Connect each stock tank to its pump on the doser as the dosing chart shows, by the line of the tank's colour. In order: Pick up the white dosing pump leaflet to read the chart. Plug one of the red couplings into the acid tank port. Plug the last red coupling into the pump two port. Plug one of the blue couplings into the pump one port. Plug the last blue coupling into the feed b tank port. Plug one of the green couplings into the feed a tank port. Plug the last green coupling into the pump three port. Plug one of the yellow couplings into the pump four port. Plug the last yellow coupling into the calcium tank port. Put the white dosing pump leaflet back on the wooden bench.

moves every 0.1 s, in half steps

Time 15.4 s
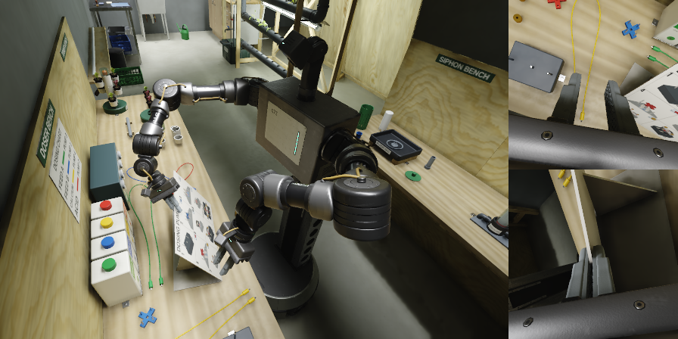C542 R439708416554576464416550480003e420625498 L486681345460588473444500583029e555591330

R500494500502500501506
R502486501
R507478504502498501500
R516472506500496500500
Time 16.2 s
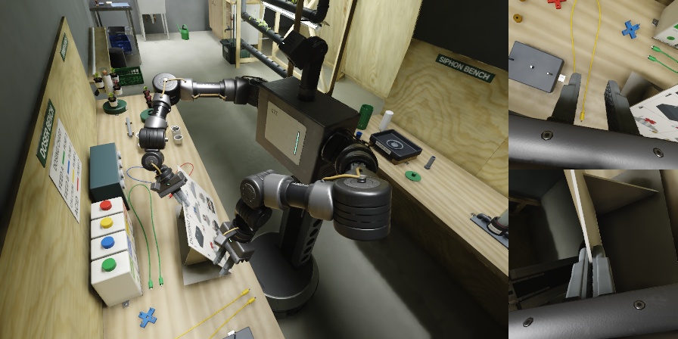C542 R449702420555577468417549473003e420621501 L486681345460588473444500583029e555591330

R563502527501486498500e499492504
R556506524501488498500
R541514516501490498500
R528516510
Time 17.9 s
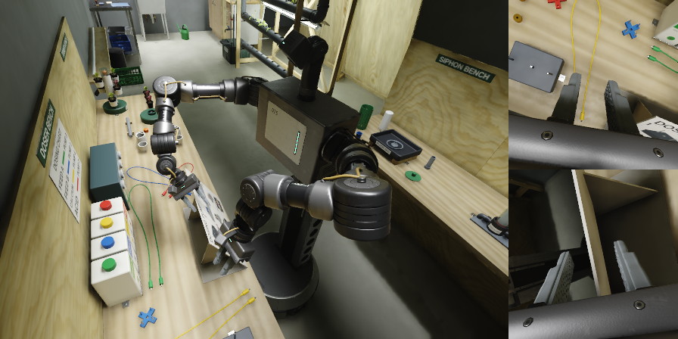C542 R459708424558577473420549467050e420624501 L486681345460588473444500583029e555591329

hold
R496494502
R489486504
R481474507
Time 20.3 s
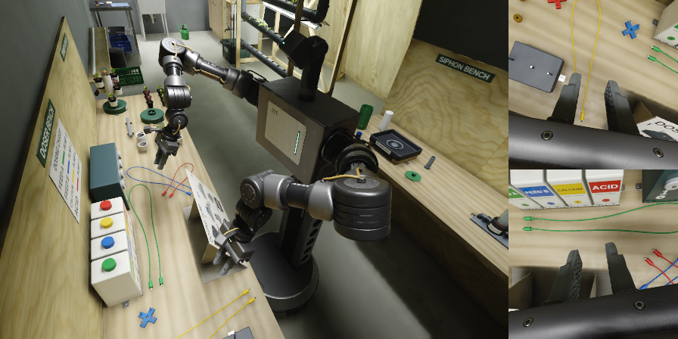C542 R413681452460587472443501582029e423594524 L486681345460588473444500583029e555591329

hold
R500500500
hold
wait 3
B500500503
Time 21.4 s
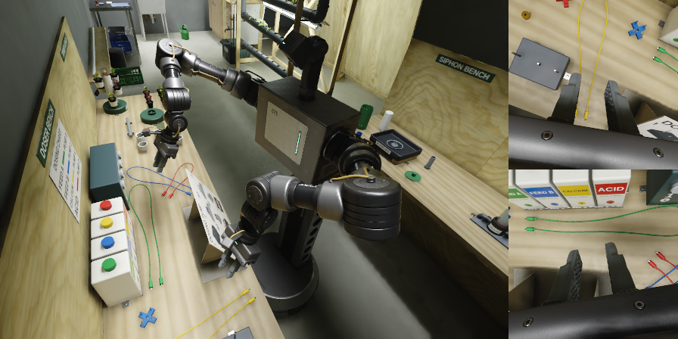C542 R414681447461587471440500580029e422594518 L491681342461588471441500581029e561591329

B500500537
L504500498 B500500543
R501500498 L503500500 B500500548
B500500554
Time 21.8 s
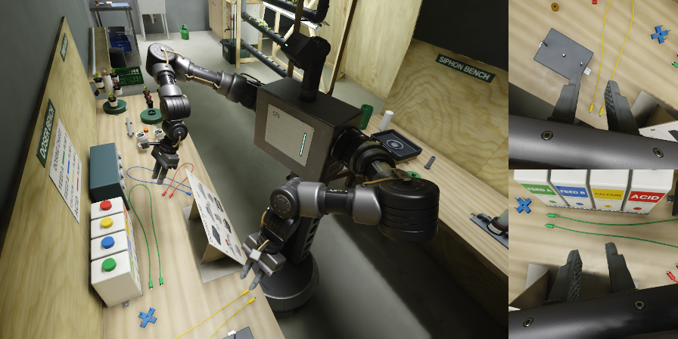C542 R419681428465587466431500572029e418594500 L509681334465588467431500573029e580591330

R501500498 B500500560
B500500565
L503500500 B500500569
L503500500499498502500 B500500573
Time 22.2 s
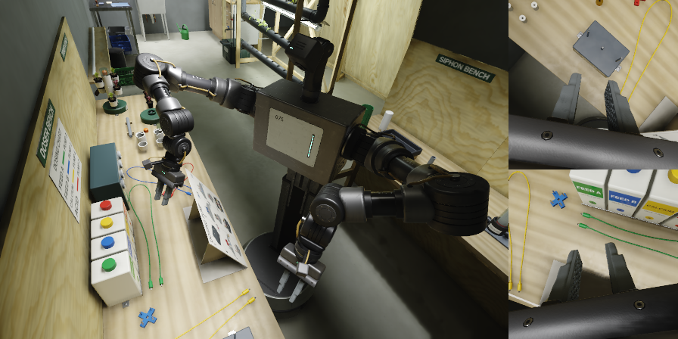C542 R430681402472587460419500558029e416594472 L536681326472588461419500559029e607591336

R503498500 B500500577
B500500579
B500500582
R500500500 B500500584
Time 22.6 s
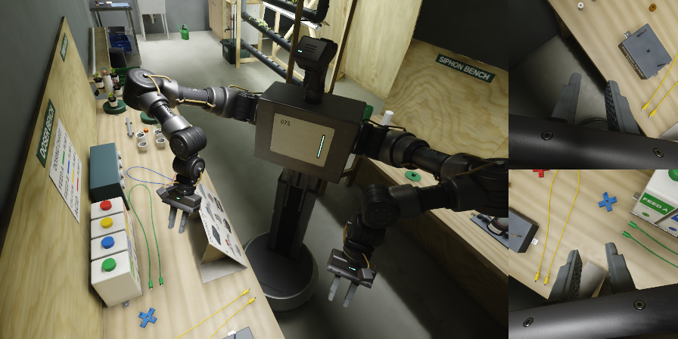C542 R451681373482587455407500538029e421594438 L572681324481587455407500538029e638591349

L502498501 B500500586
B500500587
B500500588
B500500587
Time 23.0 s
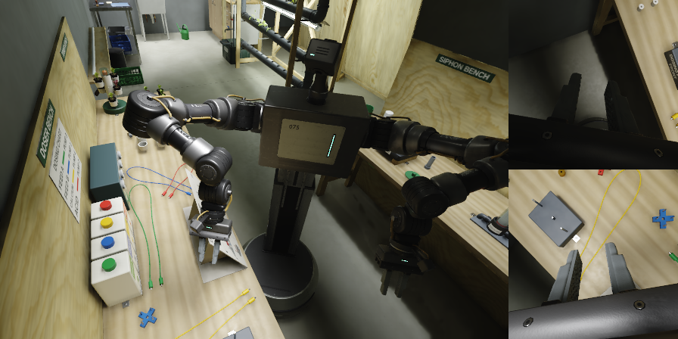C542 R481681347494587452401500513029e435594403 L610681331494587452401500513029e668591373

L502500501 B500500585
B500500584
B500500583
B500500581
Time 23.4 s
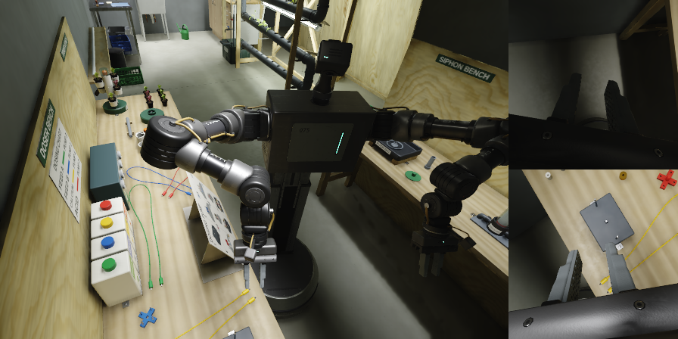C542 R515681331506587452401500488029e457594373 L645681347506587451401500488029e690591402

B500500578
B500500575
B500500571
L497498500 B500500566
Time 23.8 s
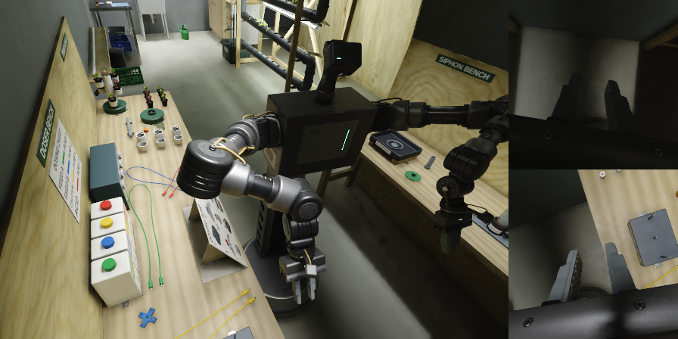C542 R549681324516587454406500466029e482594352 L671681368516587454406500466029e703591432

B500500561
B500500555
R497500500 L498500499 B500500550
B500500545
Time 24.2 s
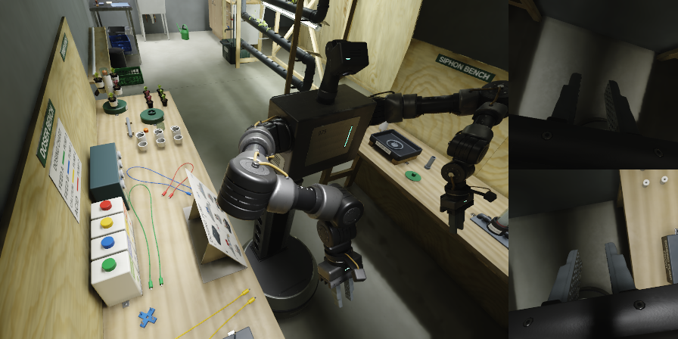C542 R574681324524587458413500451029e504594340 L688681388524587457413500451029e709591455

B500500539
B500500533
R497500500 B500500526
B500500519
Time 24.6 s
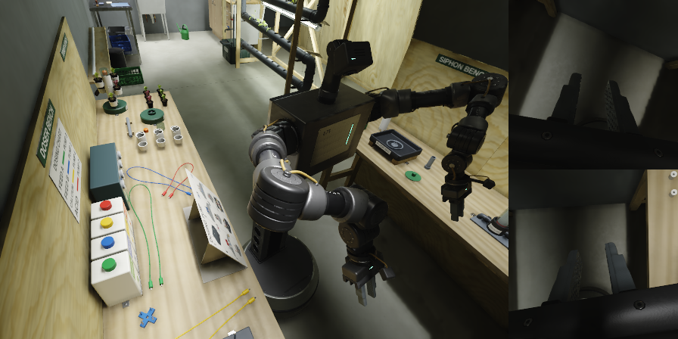C542 R589681326528587460418500442029e518594335 L696681401528587460418500442029e710591470

L497500497 B500500511
R496500499 L497498497500502500500 B500500505
L497498497 B497500501
B491500500
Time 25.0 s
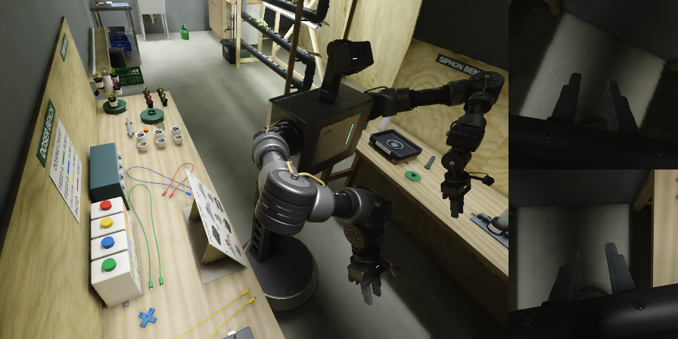C542 R592681326529587461420500441029e520594334 L697681403529587460419500441029e710591474

B483500499
R498496506 B475500499
B467500499
B461500500
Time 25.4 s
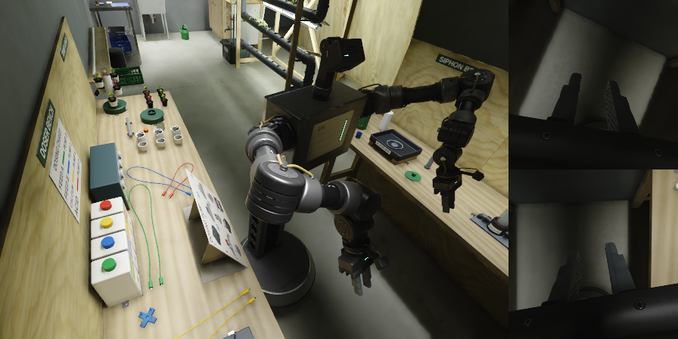C542 R586681334529588461419500441029e514594342 L691681411528587460419500441029e704591481

L497498503 B454500500
B449500500
B444500499
B439500499
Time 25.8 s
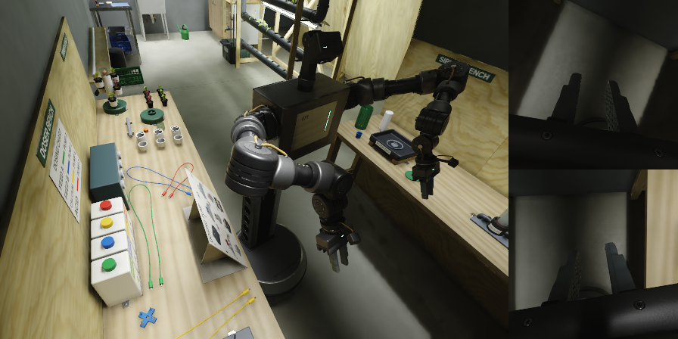C542 R574681351529587461419500441029e502594359 L679681428528587460419500441029e692591498

B435500499
B432500499
B428500499
B428500499
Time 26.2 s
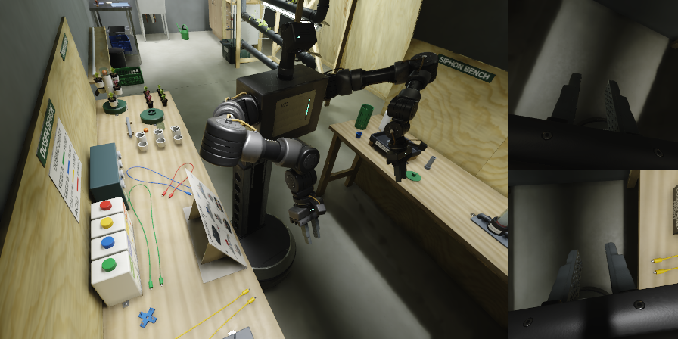C542 R556681375529587461419500441029e485594383 L661681451528587460419500442029e675591521

B427500499
B427500499
B426500500
B429500500
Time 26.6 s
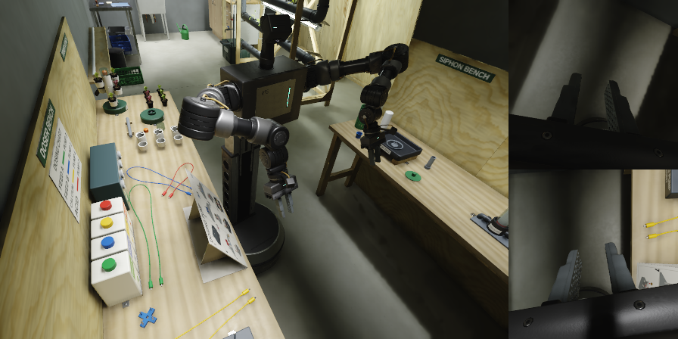C542 R537681400529587461419500441029e466594408 L643681476528587460419500442029e656591546

B431500499
B433500499
B438500499
B442500500
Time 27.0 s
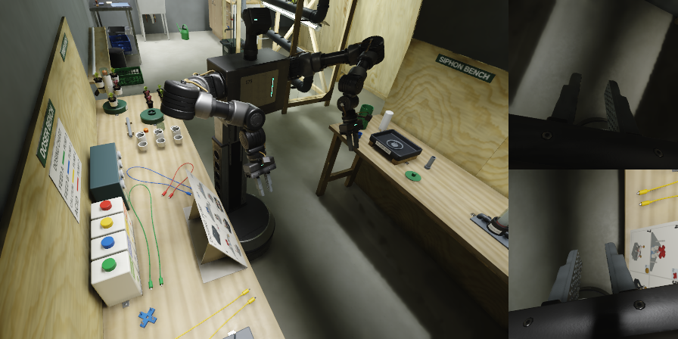C542 R520681423529587461419500441029e449594431 L626680499528587460419500442029e640591569

B447500499
B452500499
B459500499
B466500500
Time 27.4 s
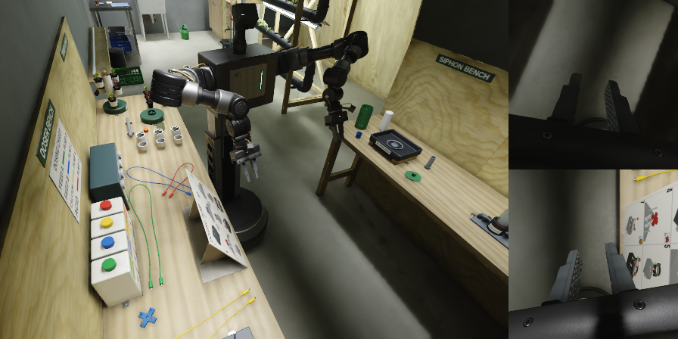C542 R508681440529587460419500441029e437594448 L614680516528587460418500442029e628591586

B473500500
B480500500
B488500500
hold
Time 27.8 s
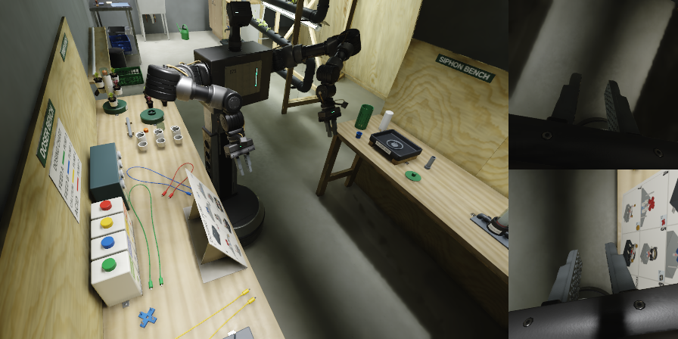C542 R502681448529587460419500442029e432594456 L608680523528587460418500442029e622591593

B499500497
B500500490
B500500482
B500500474
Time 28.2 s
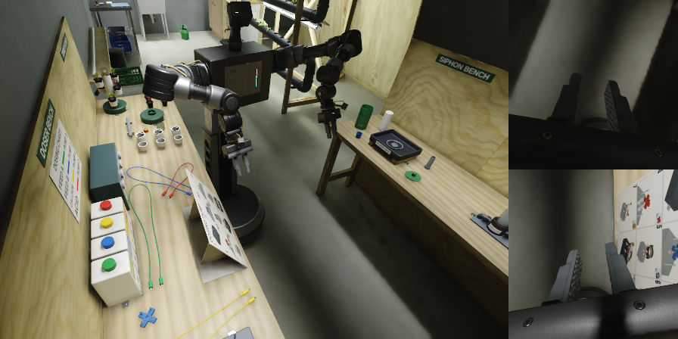C542 R499681447527587460417500444029e428594457 L607681519527587459417500444029e622591589

R494498500 L496498499 B500500467
R496500499500502500500 B500500460
L497500497 B500500455
R498500499 B500500448
